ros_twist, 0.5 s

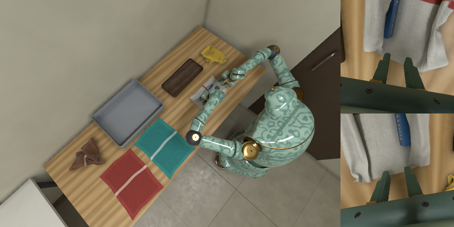R 570 -92 50, 34 0 -94, 94 3 34, 28. L 567 126 50, 34 2 -94, -94 0 -34, 28. Base. Camera 377 616 1180, 25 -22 -94, -71 -70 -2

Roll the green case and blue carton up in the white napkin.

right_twist: {linear: {x: -0.118, y: 0.005, z: 0.016}, angular: {x: -0.01, y: 0.55, z: -0.01}}
right_gripper: {position: 0.038}
left_twist: {linear: {x: -0.124, y: -0.001, z: 0.019}, angular: {x: -0.01, y: 0.55, z: 0.01}}
left_gripper: {position: 0.038}
cmd_vel: {linear: {x: 0.000, y: 0.000}, angular: {z: 0.000}}
